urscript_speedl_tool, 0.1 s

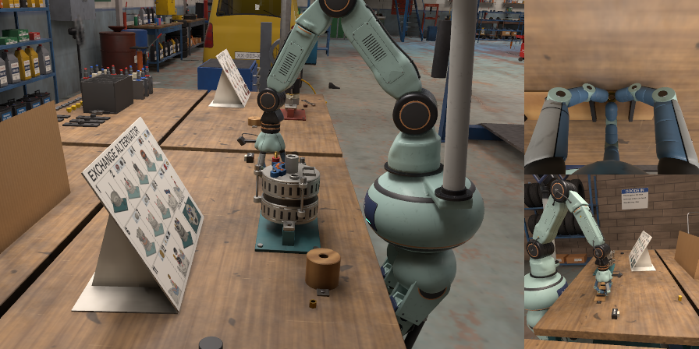R 36 530 1524, 0 100 0, 55 0 83, 12, tips 0 -14 133, 13 7 133, -12 7 133. Base. Camera 536, 1 32 95, 100 -3 0

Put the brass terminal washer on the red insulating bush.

speedl(in_tool([-0.010, -0.019, -0.110, 0.00, 0.00, 0.00]), a=5)
rq_move(255)
set_thumb([0.000, 0.000, 0.000])
set_index([0.000, 0.000, 0.000])
set_middle([0.000, 0.000, 0.000])
set_base([0.000, 0.000, 0.00])
